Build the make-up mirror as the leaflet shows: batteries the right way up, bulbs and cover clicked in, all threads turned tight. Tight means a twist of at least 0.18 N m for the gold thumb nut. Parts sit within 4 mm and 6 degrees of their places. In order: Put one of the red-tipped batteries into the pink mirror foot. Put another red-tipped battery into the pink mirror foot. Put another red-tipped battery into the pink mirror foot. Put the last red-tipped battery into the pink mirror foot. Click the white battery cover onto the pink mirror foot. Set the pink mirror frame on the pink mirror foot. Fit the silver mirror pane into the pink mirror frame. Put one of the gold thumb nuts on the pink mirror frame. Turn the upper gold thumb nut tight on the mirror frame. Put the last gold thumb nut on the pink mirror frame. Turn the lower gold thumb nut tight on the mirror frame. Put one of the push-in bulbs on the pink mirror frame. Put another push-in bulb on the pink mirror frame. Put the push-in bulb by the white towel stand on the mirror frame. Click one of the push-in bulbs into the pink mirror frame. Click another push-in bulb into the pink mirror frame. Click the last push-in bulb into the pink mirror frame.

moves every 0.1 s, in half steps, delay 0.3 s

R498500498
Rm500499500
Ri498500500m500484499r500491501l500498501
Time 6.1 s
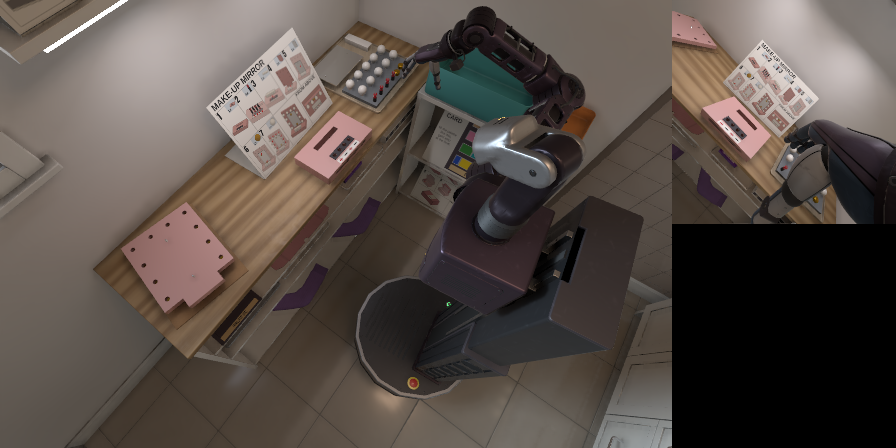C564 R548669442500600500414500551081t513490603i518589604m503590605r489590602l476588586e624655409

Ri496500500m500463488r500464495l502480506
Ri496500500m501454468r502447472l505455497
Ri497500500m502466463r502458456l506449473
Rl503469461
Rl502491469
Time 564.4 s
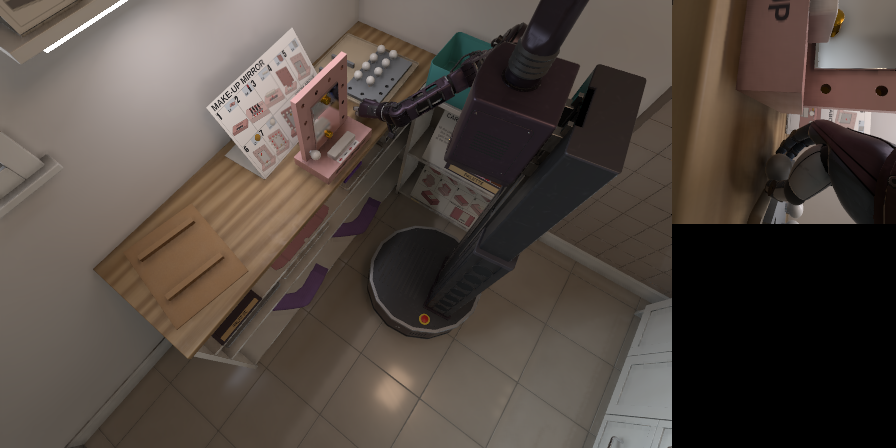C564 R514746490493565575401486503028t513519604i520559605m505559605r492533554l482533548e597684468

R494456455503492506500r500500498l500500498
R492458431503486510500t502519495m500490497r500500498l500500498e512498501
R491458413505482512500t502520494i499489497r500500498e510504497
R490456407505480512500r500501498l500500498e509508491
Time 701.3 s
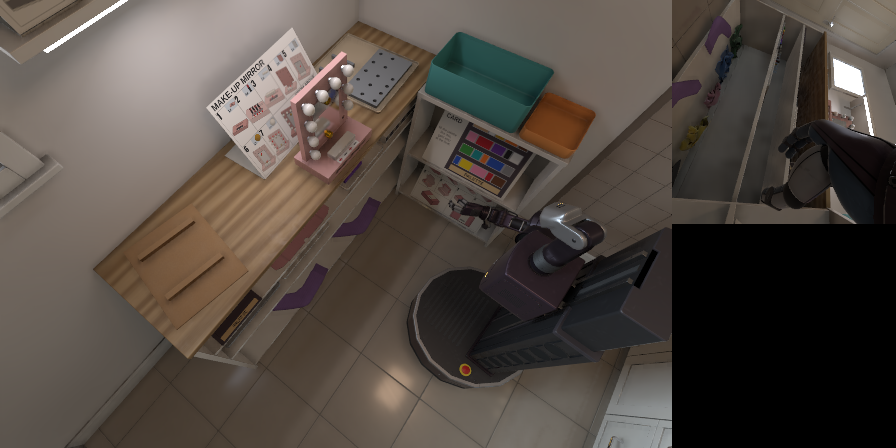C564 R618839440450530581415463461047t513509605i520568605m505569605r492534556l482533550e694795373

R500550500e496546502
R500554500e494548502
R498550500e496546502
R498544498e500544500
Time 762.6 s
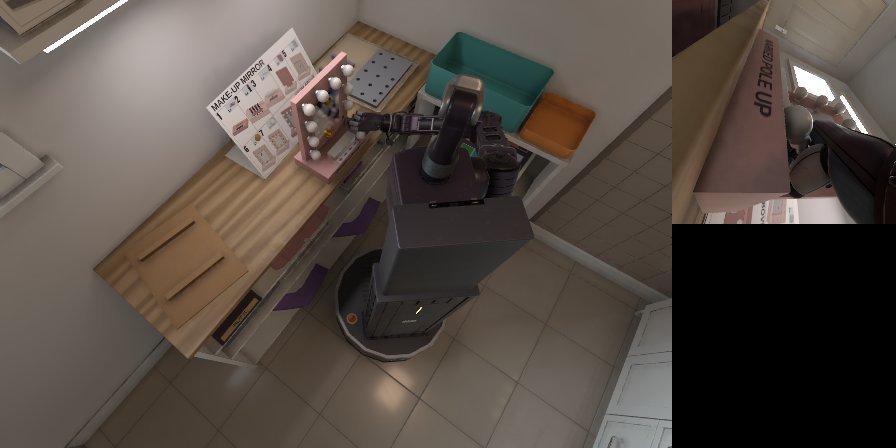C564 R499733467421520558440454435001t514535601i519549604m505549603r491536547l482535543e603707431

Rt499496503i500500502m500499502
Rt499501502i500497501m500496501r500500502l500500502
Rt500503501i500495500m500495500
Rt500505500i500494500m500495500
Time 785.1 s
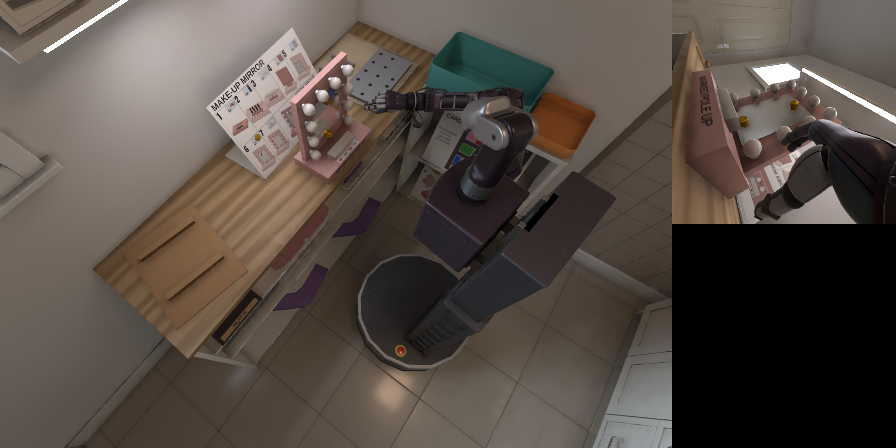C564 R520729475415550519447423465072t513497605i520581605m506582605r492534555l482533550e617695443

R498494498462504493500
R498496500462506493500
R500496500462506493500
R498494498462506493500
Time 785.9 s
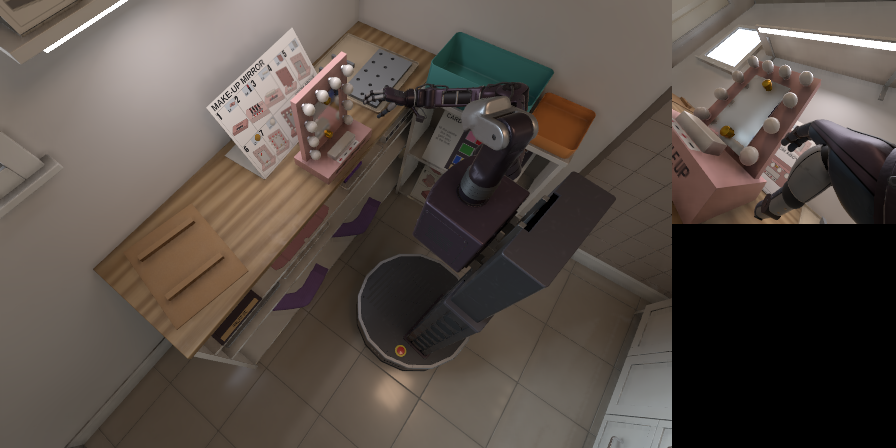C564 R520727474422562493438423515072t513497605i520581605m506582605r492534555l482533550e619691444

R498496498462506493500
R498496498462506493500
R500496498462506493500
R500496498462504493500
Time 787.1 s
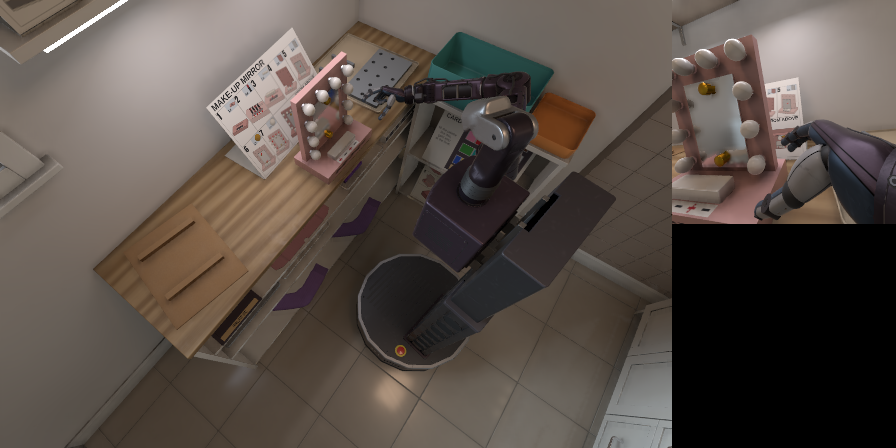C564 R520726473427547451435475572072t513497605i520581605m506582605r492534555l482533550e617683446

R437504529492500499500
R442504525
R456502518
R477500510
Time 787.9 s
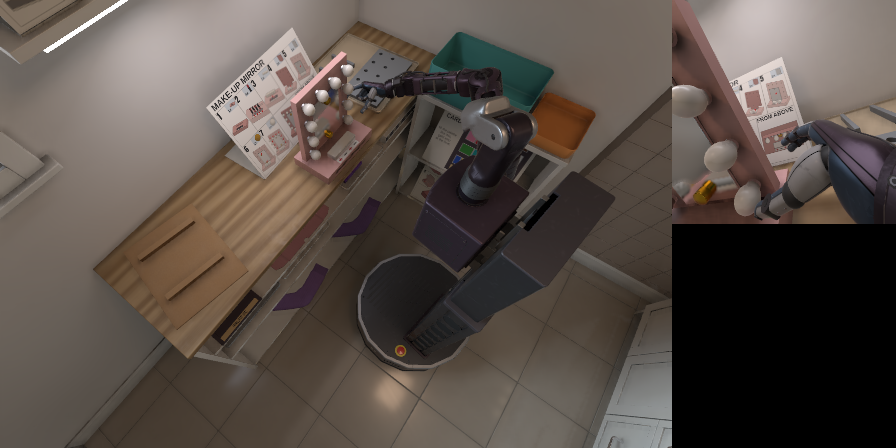C564 R504727481427541445436489576072t513497605i520581605m506582605r492534555l482533550e598685451

R482514472500502498500
R477518464
R475520460t500505500i500493500m500494500
R477518464t500511500i500489500m500489500
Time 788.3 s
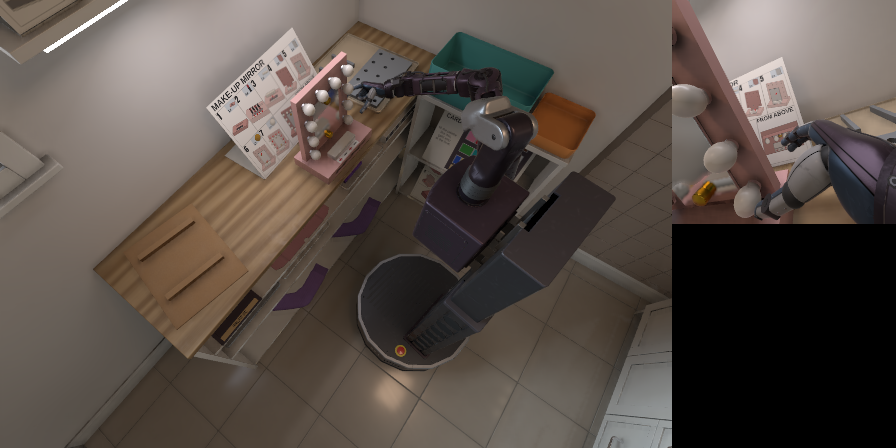C564 R503728479427541445437489576072t513497605i520581605m506582605r492534555l482533550e598686451

R482514474t500503500i500498500m500498500
R491506485t501517499i499492500m500493499r500500499l500500499
Rt502535495i499483500m499486498r500500497l500500498
Rt503546488i498475498m499478495
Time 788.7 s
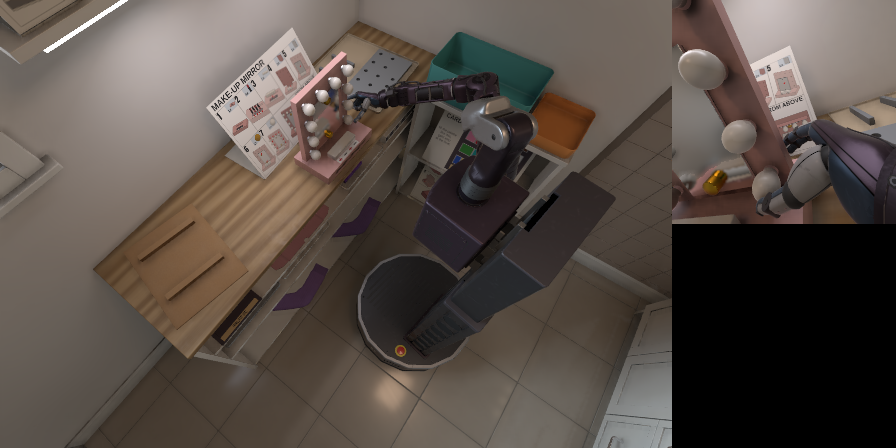C564 R498732473427541446437489577060t513503605i520575605m506575606r492534555l482533550e597689450

Rr500500498l500500498
Rt504547484i498474495m499476493r500500498l500500498
Rt503543487i499476496m500478494r499500498
Rt503538490i499479497m500481495r499500498l501501498
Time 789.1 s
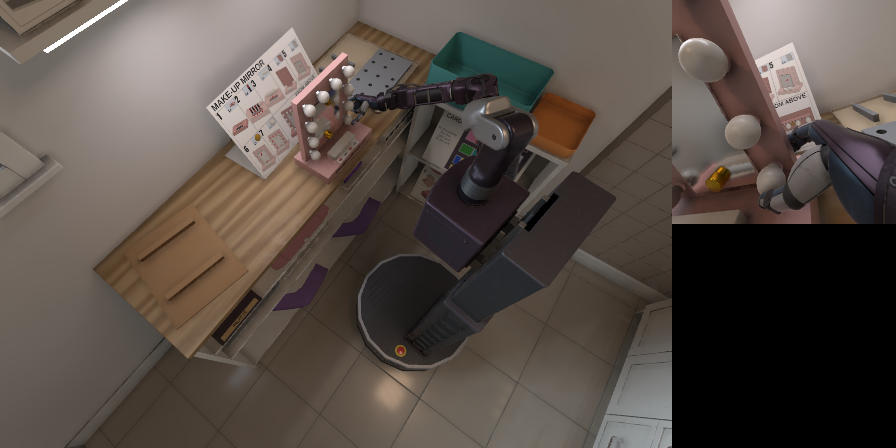C564 R498732471427541445437489577054t513506605i519573605m505573605r492534552l482533548e597689450

Rt500502500i501498500m500498500r500500502l500500502
hold
Rt500499500i500502501m500502500l500500502
Rt500493500i500509501m500509500r500500502l500500501
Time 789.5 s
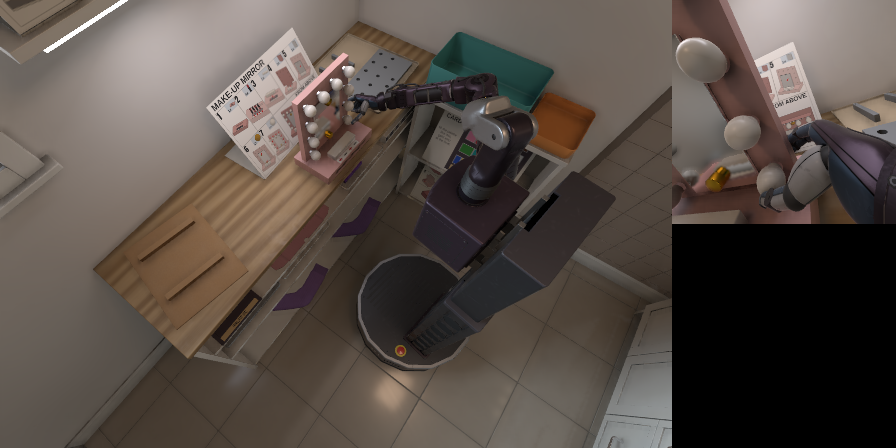C564 R498732472427541445436490576055t513505605i520573605m506573605r492534551l482534546e597689450

Rt500492500i500510500m500510500l500500501
Ri500508499m500507500r500500502l500499502
Rt500498500i500501500m500501500l500500501
Rt500501500i500498500l500500501
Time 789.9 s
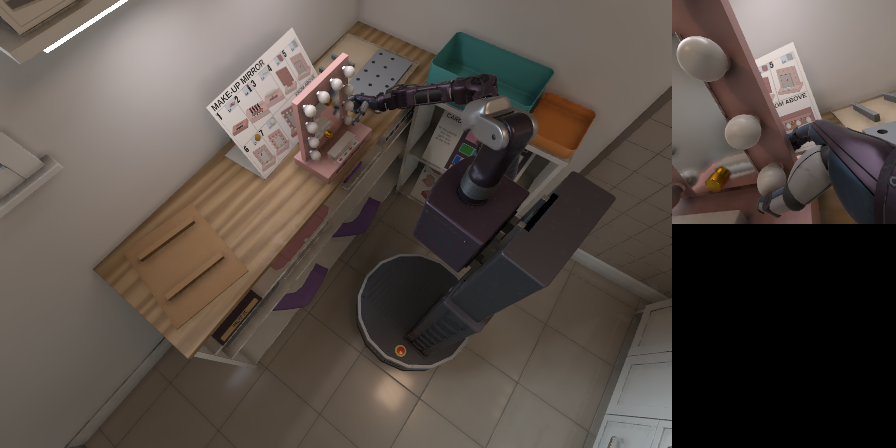C564 R498732471427541446437489577070t513498605i520582606m505581605r492534554l482533548e597690450

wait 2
R500496498
R500478498
R498456498
R498438498
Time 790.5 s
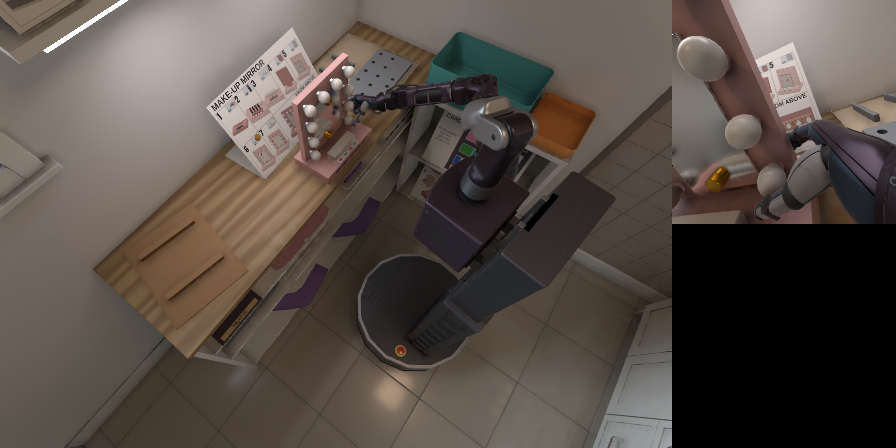C564 R498732471427541446437489577072t513497605i520582605m505582605r492534555l482533550e597690450

R500430498t500506500i500494500m500495500
R500440496t500505501i500498501m500498500
R500456496t500519501i499491501m500491500r500500499l501500499
R498474498t500503500i500497500m500495500r500500501l501500500
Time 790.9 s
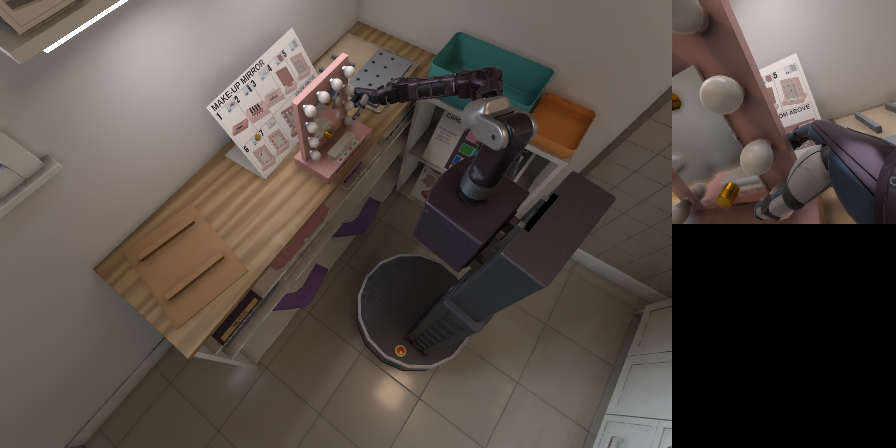C564 R497721471427541446437489577069t513499605i520580605m505581605r492534555l482533550e600682451

Rt501495499i500503499m500495500r500500501
Rt502502500i501500500m500497499
Rt502525499i500491501m500488498r500500498l500500499
Rt503542493i499479500m499480496l500500498
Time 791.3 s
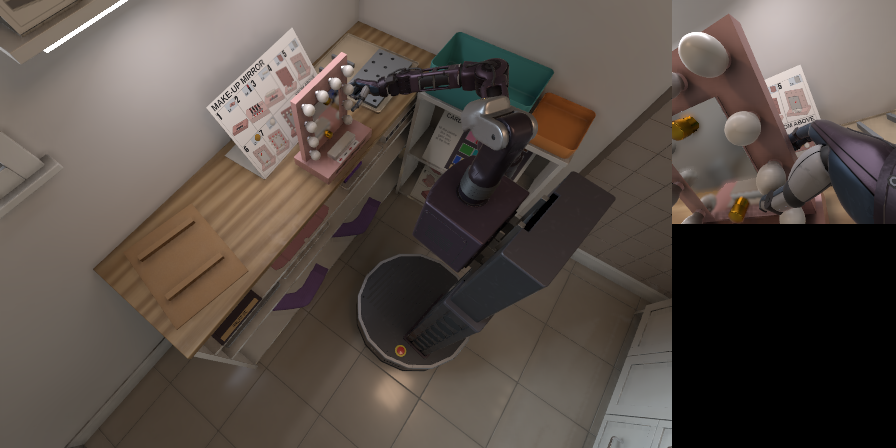C564 R497715471427541446437489577062t511501605i520577606m505574606r492534556l483533550e601678451

Rt504546489i498477499m499477494r500500497
Rt505546487i498478498m499476493l500500498
Rt506547486m500476493r500500498l500500498
Ri499482498r500500498
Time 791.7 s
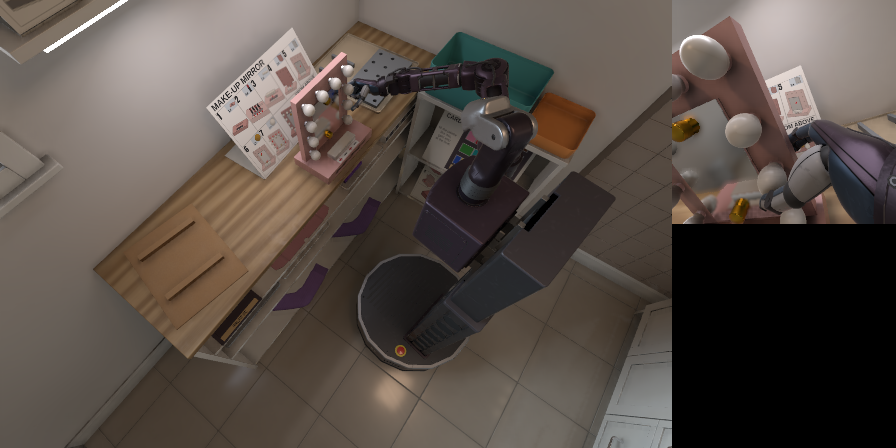C564 R497715471427541445437489577054t511505605i520572606m505571605r492534553l482533548e600678451

Rt505537492i499486499m499482495
R500498498t501513500i500496500m499494499r500500501
Rt500499500i500501500m499501500l500500501
Rt500497500i500503500m500503500
Rt500496501i500505501m500505500
Rt501495500i500508500m500511500r500500501l500500501
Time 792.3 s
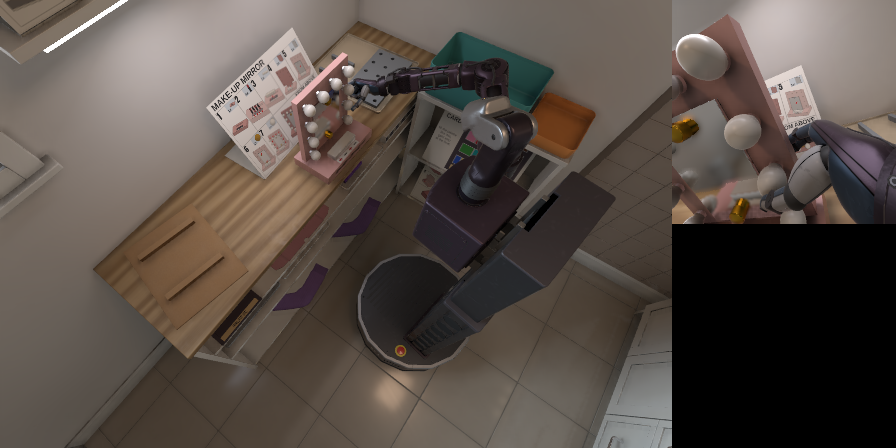C564 R497715471427541445437489577056t510503605i520572606m505571605r492533552l482533546e600678451

Rt502496500m500508500r500500502l500500501
Rt502500499l500500501
Rl500500501
Rr499500501l500500501
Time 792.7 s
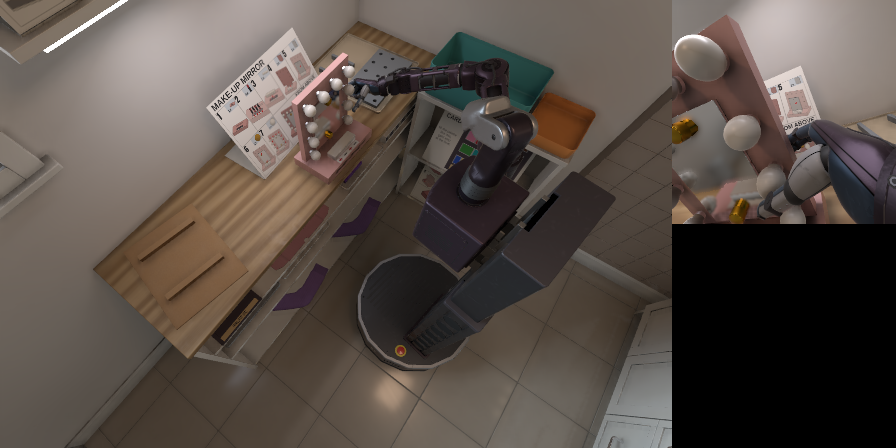C564 R497715471427541446437489577070t511497605i520579606m505579605r492533553l482533548e601678451

Rt500499500l500500501
Rt500499500r500500501
R500494498
R500476498l501500501
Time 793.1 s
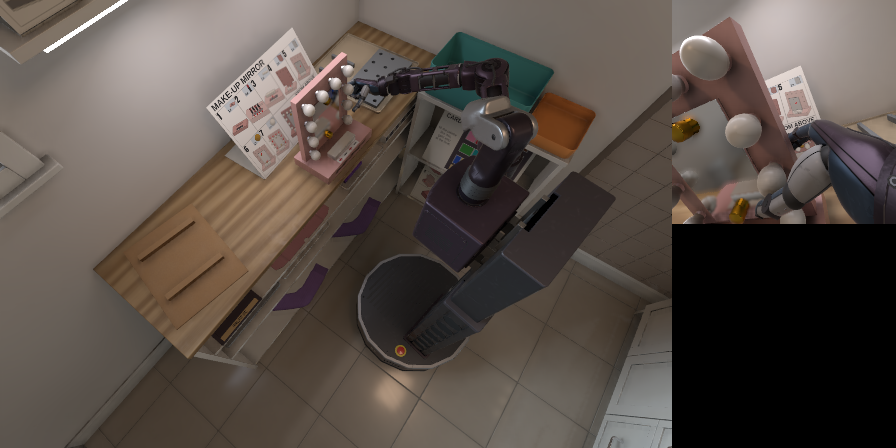C564 R497715471427541446437489577071t512498605i520581606m505582605r492533555l482533549e601678451

R500456496
R498440496
R500432498t500505500i500496500m500494500
R500440498t500505501i500499500m500498500
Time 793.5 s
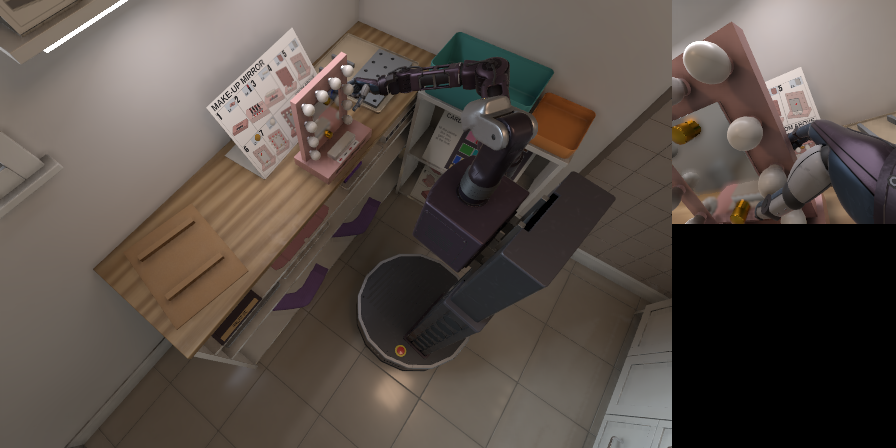C564 R497712472427541446437489577072t512497605i520581606m505582605r492533555l482533550e601674452

R500456498t501519501i500492501m500491500r500501498l500500499
R498474496t502536495i499483500m500483498r500500497l500500498
Rt504546487i499476498m500477495
Rt506545487i499477498r500500498l500500498
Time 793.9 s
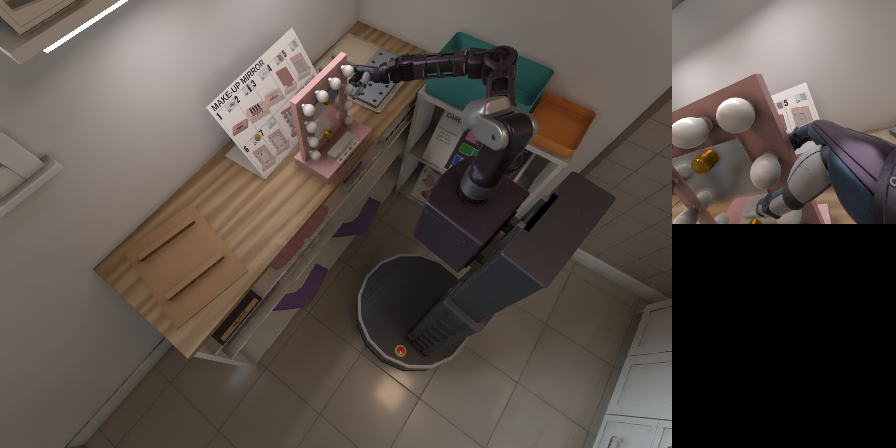C564 R497699472427541446437489577064t512502605i520579606m505578605r492534555l483533550e602666451

Rt507546484i499477497m499479494r500500498l500500498
Ri499479498m499479495r500500498
Rt508546485r500500498l501500498
Rt503501500i501498500m501499501r500500502l500500502
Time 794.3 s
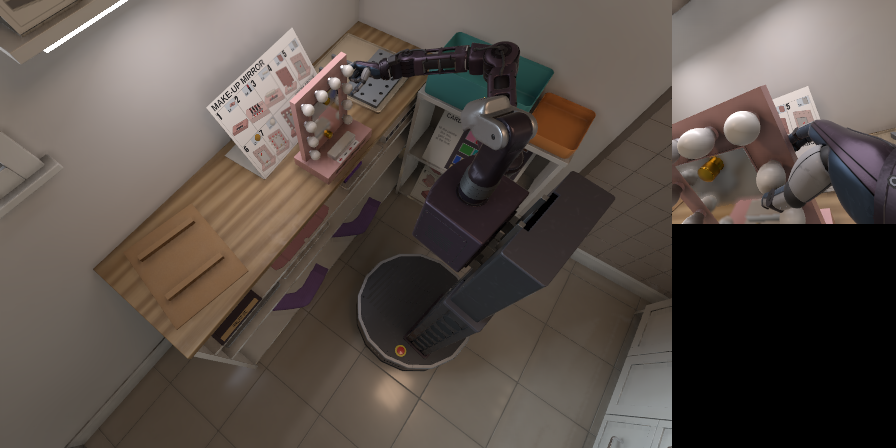C564 R497698471427541445437490577053t510507605i519572605m505572605r492534552l482533547e602665451

Rt504502500
Rt504503499r500499503
Rt504497500i502506500m500506500r500500502l500500501
Rt505493500i502510500m500511500l500500501
Rt504493500i501510499m500511499l500500501
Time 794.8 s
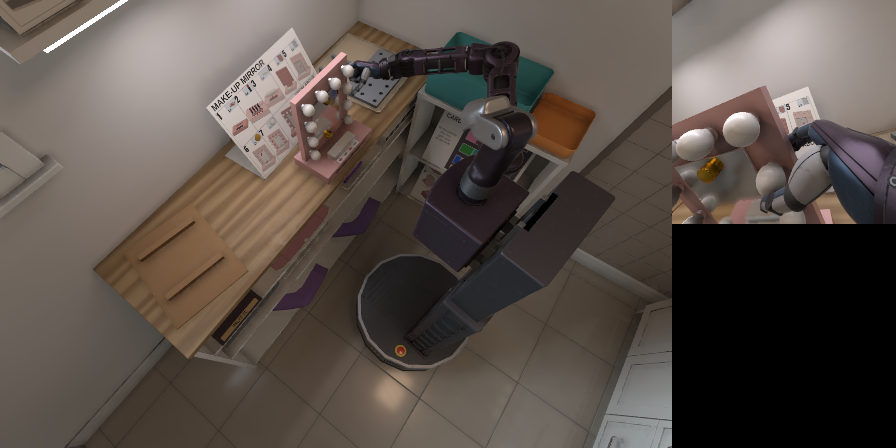C564 R497698471427541446437489577057t510503604i519573605m506572606r492533553l482533548e602665451

Rt500496500i500505500m500505500r500501501l500500501
Rt498499500i499500500m500500499
Rt498501500
Rm500499500
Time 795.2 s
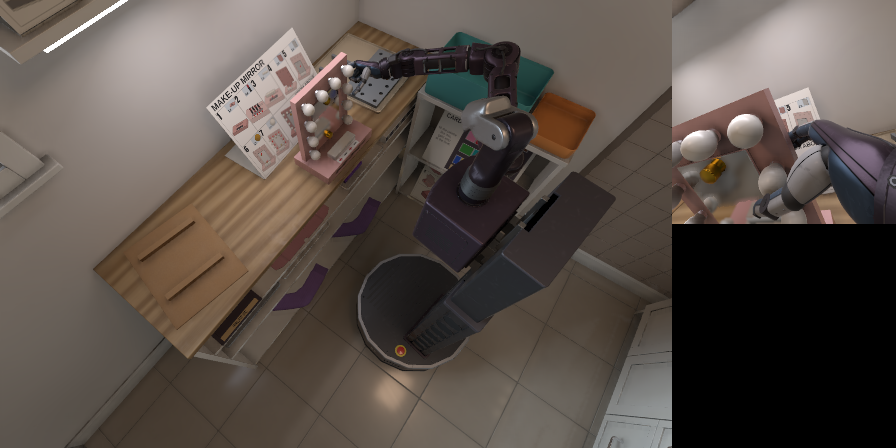C564 R497697471427541446437489577075t515496604i521583605m506583605r492534555l482533550e602665451

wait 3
R500484498491500507500
R500470498481500514500
R502462500476500518500
R502460500474500520500
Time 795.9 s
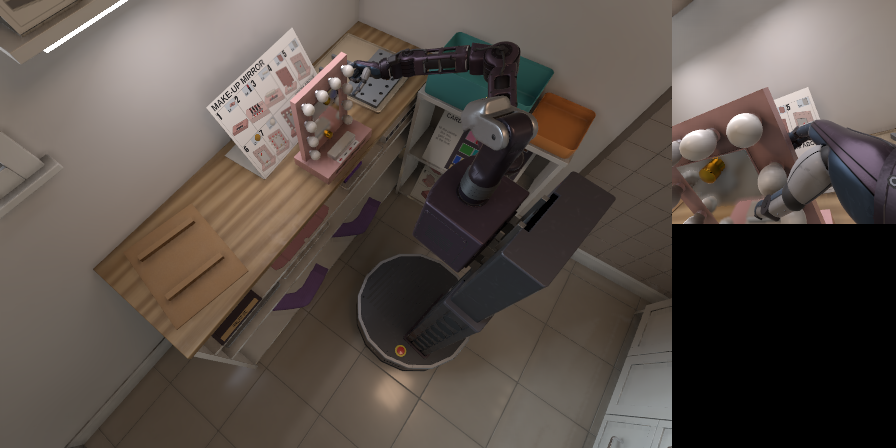C564 R497696471426538445437490577072t513497604i520582605m506582605r492534555l482533550e602665451

R500460498474500520500
R500460498474500520500t500507500i500494500m500494500
R500464498476500518500t500505501i500498501m500498500
R500472498481500514500t500520500i499490501m500491500r499500499l500500499e500506500
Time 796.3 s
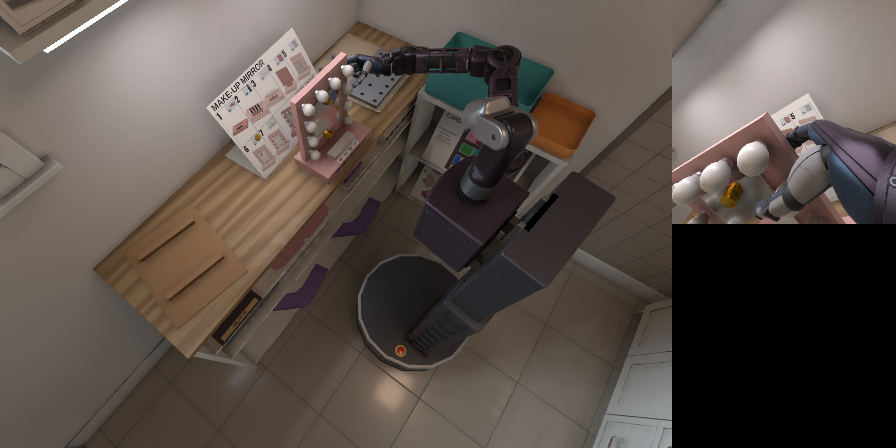C564 R497687471422517440438496578072t513497604i520582605m506582605r492534555l482533550e604668451

R500484498489500507500t500504500i500496500m500495500r499500500l501500500e500498500
Rt500496500i500500499m500495500
Rt502512499i500498500m500494499
Rt504534495i499488501m499487498r500500498l500500498
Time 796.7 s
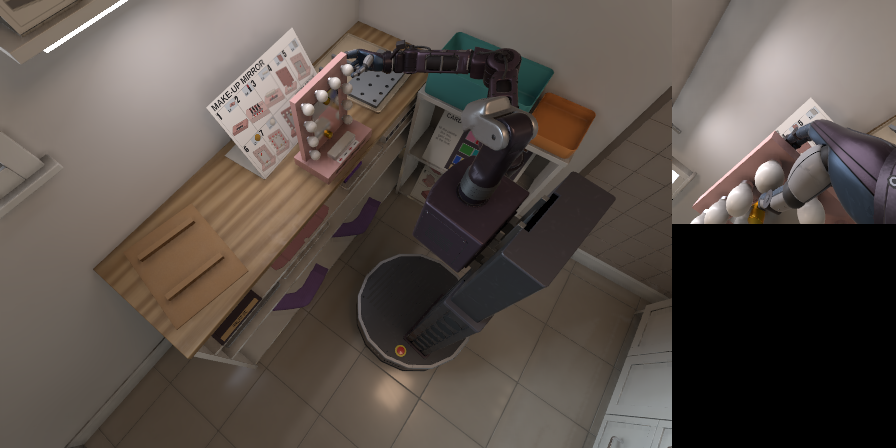C564 R497681472421501438438500579058t511505605i519576606m506575605r491534555l482533549e604670451

Rt506549485i499479499m499480495
Rt506546486i499478499m499478495r500500498
Rt507546484i499475497m500474493r500500498l501500498
Rt507542486i498478497m500476494r500500498
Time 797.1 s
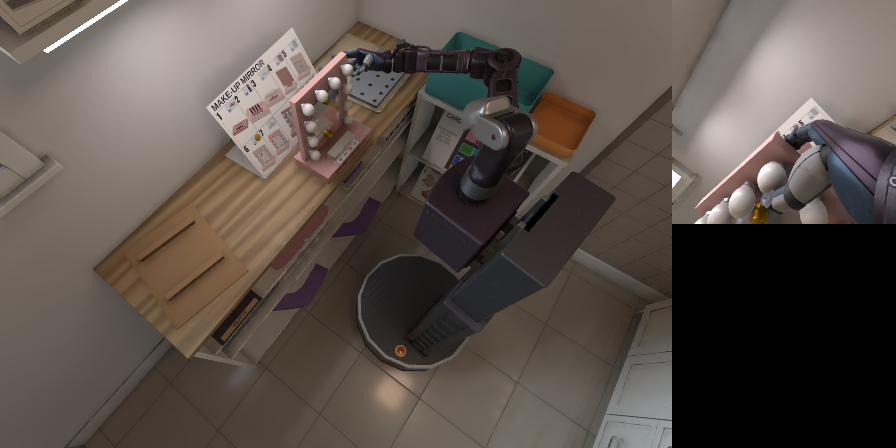C564 R497681472421501438438500579054t510508605i520575606m505574605r491534554l482533548e604670451

Rt503500500i500496500m500497500r500500502l500500501
Rt503496500i500501500m499502500r500500502l500500503
Rt504489500i500509500m499510500
Rt504490499i500511499m499511499r500500502
Rt501494499i500508499m500507499
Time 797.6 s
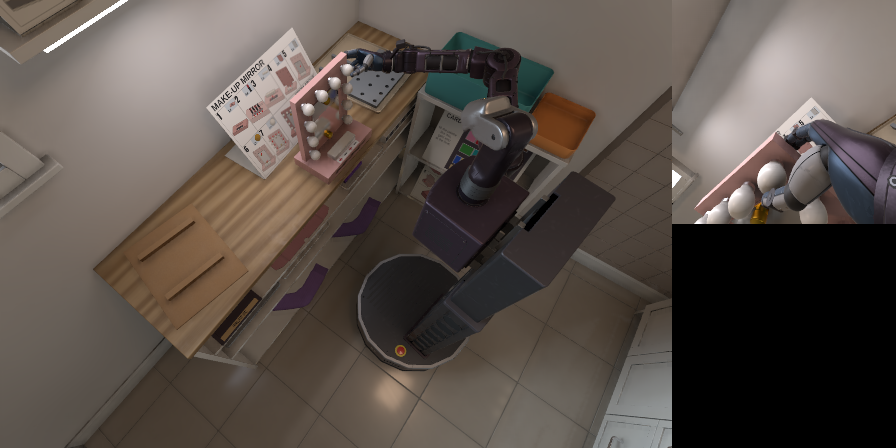C564 R497681472421501438438500579056t510505605i520573606m506573605r492534553l482533548e604670451

Rt499499500i500501500m500501500
Rt499501500
Rt499502500
R498498496
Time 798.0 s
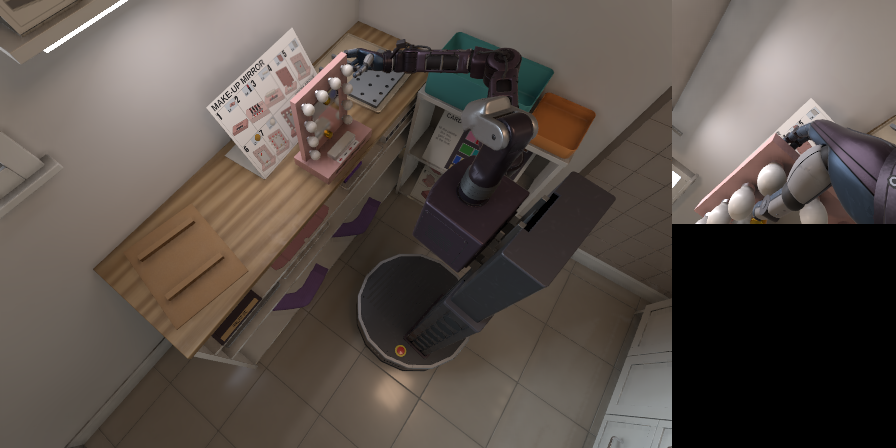C564 R497681472421501438438500579075t513495604i520583605m505583605r492534556l482533550e604670451

hold
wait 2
R515498517
R531498535500500502500
R547498540
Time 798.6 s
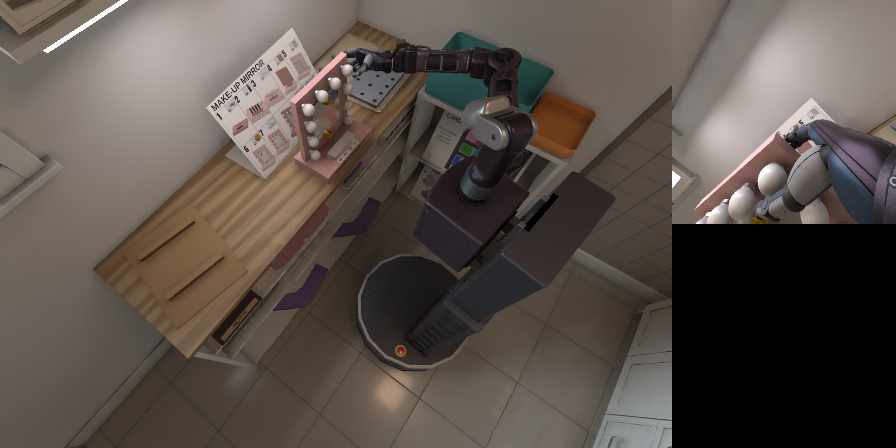C564 R497681471421501438438500579072t513497604i520582605m505582605r492534556l482533550e604670451

R558500533
R572498504
R579498472
R569498466
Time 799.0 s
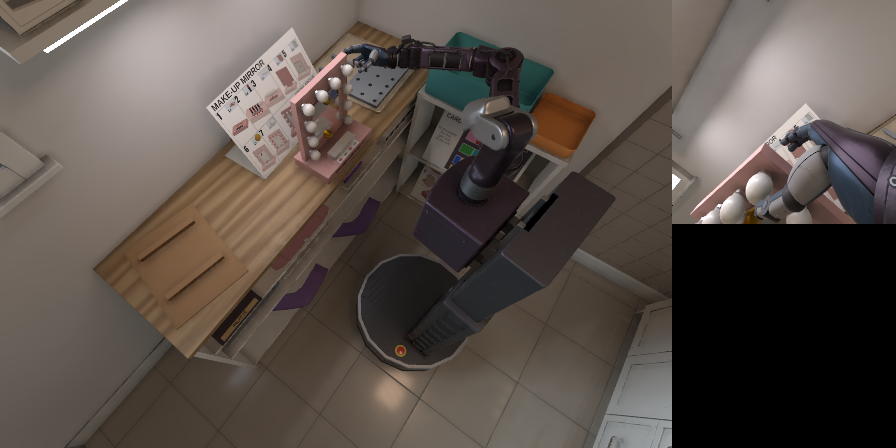C564 R505681479421500438438500579072t513497604i520582606m505582605r492534556l482533550e608669450

R548500472
R521500484
hold
hold
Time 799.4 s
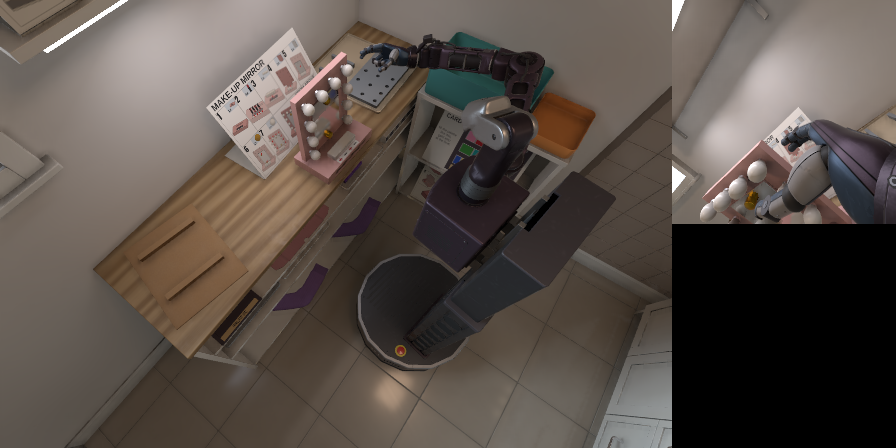C564 R520681475421500439439500579072t513497604i520582606m505582605r492534556l482533550e622670445

hold
R500498498
R500492498e500492500
R500480498e500480500
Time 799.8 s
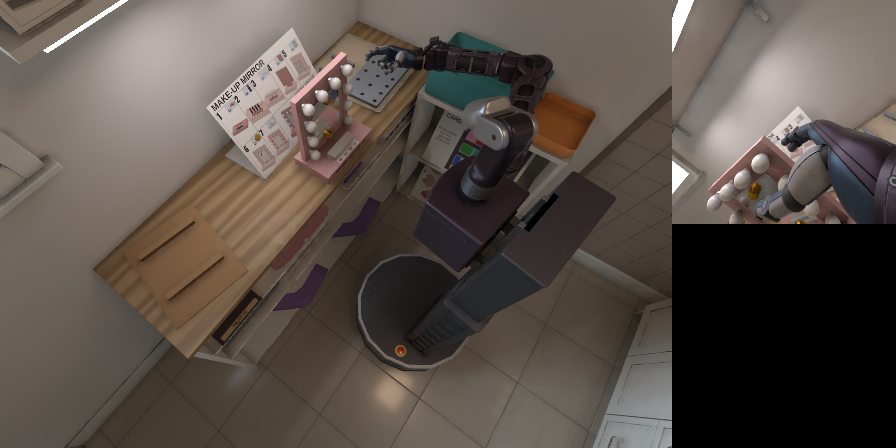C564 R521681474421500439439500579072t513497604i520582606m505582605r492534556l482533550e623670444

R498468498e500468500
R498458496e500458500
R498448498e500452500
R500440498e502450498
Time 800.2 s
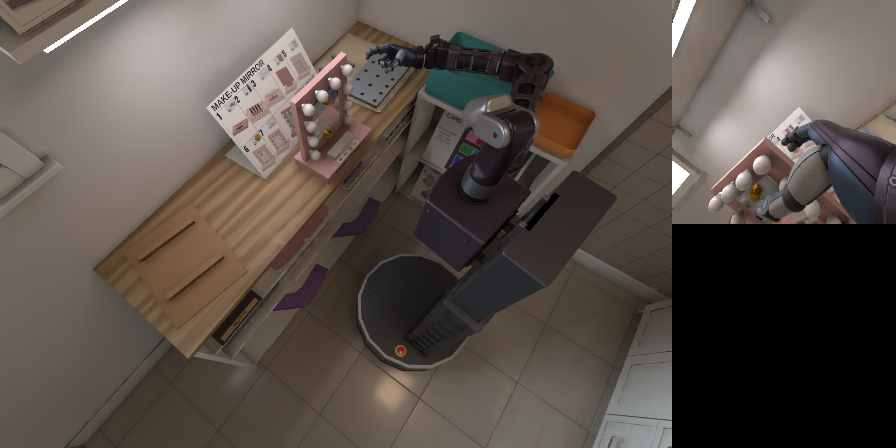C564 R521678474421500438438500579072t513497604i520582606m505582605r492534556l482533550e623666444

R500446498e502454498
R498458498e502462500
R498460498e500460500
R498456498e500454500
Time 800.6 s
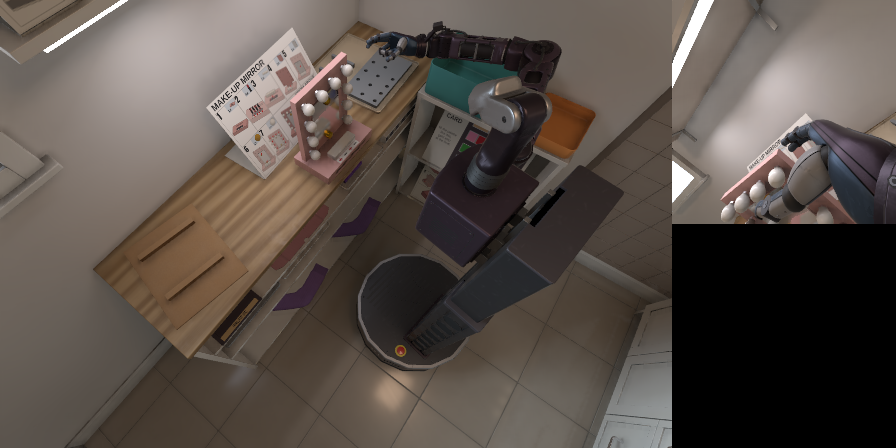C564 R521667474421500438438500579072t513497604i520582606m505582605r492534556l482533550e623656444

R500452496e500454500
R500456496e500458500
R500460498e500462500
R498462498e500464500
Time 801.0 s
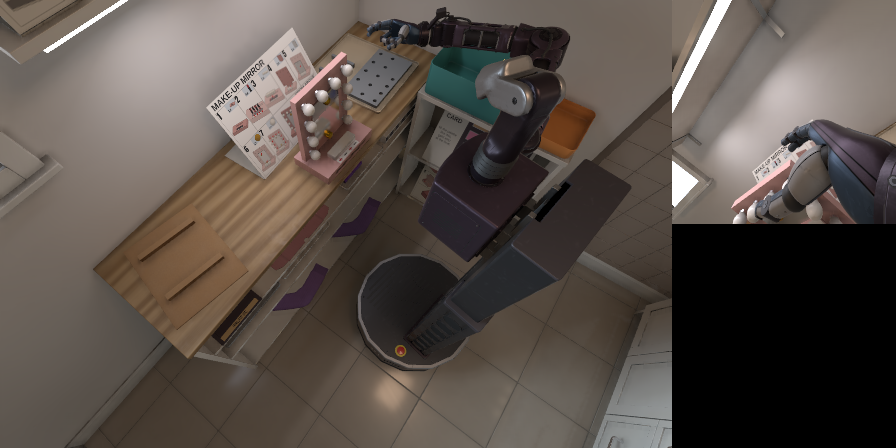C564 R521658474421500438438500579072t513497604i520582606m505582605r492534556l482533550e623646444

R498464498e500466500
R498466498e500466500
R498464498e500464500
R498464496e500464500
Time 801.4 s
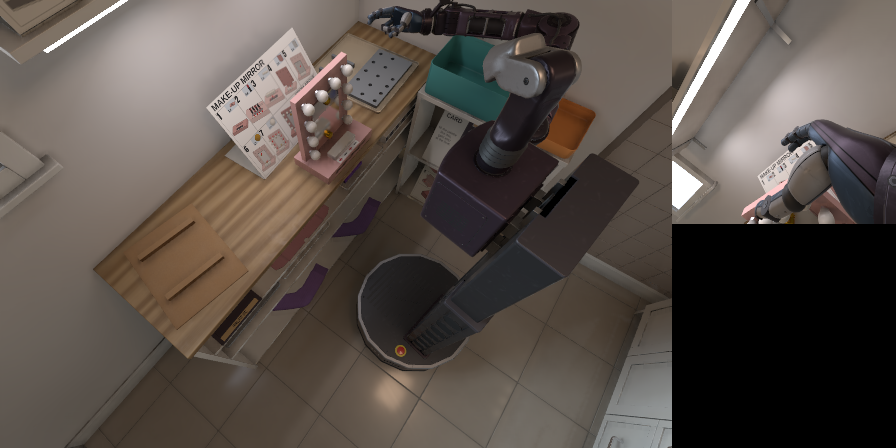C564 R521649474421500438438500579072t513497604i520582606m505582605r492534556l482533550e623638444

R500468496e500466500
R500478498e498470502
hold
R498498498
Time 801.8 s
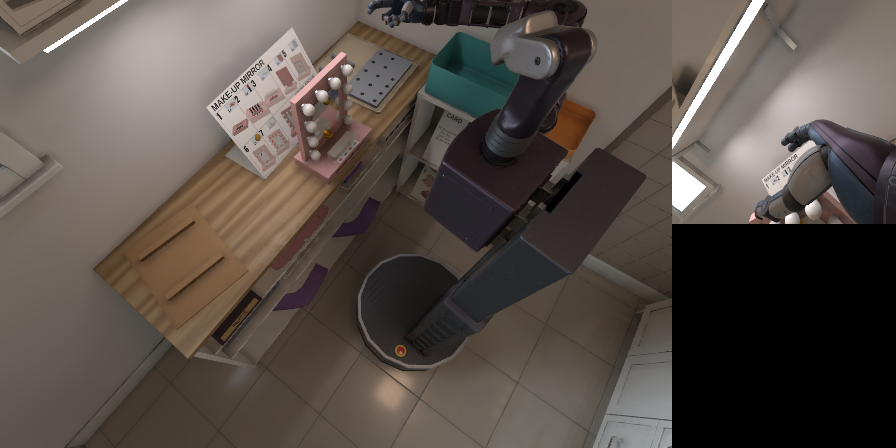C564 R521642474421500438438500579072t513497604i520582606m505582605r492534556l482533550e623631444

hold
hold
hold
B500501500
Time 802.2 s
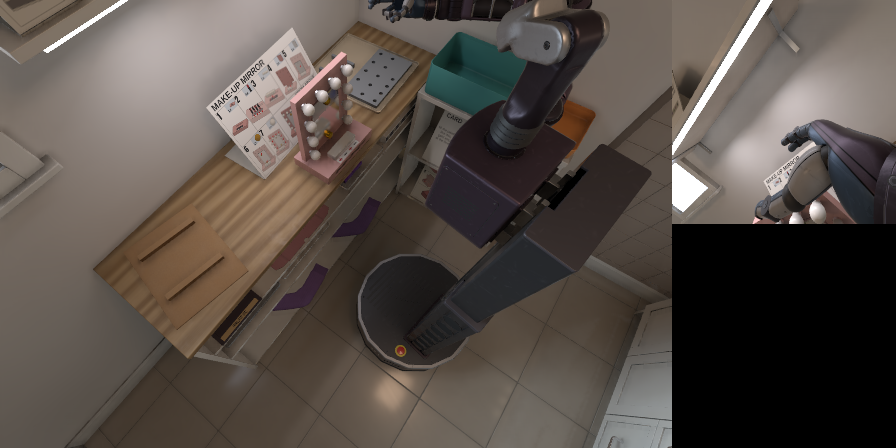C564 R521641474421500438438500579072t513497604i520582606m505582605r492534556l482533550e622629444

B500506499
B500515498
B500525498
B500534497
B501542496
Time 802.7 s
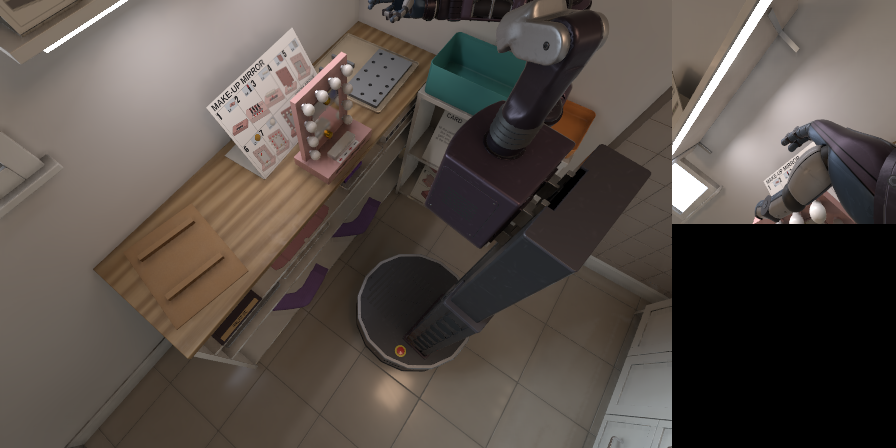C564 R521641474421500439439500579072t513497604i520582606m505582605r492534556l482533550e621629442

B501549495
B501556494
B501561494
B501564493
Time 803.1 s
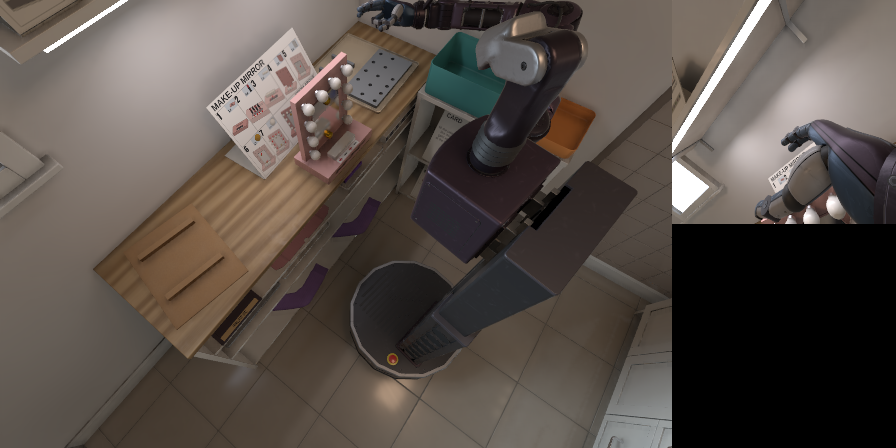C564 R510640462421500439439500579072t513497604i520582606m505582605r492534556l482533550e609629429

B501567493
B501569493
B501569493
B501567493
